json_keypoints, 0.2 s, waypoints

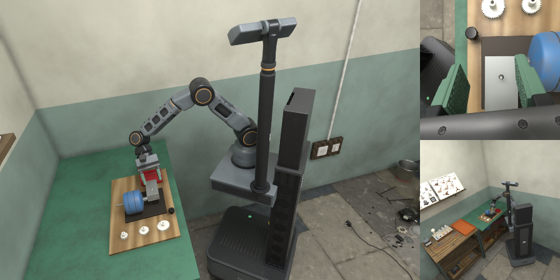R 360 379 150, -48 43 -76, 66 75 0, 56. Base. Camera -269 1034 931, 38 -74 -56, -91 -42 -6
{"arm": {"points": [418.6, 327.8, 241.7, 335.5, 350.3, 149.9, 385.2, 407.5, 150.2]}, "base": [0.0, 0.0, 0.000]}

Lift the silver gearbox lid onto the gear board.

{"arm": {"points": [430.6, 314.1, 235.0, 345.7, 349.9, 149.2, 401.1, 401.6, 149.4]}}
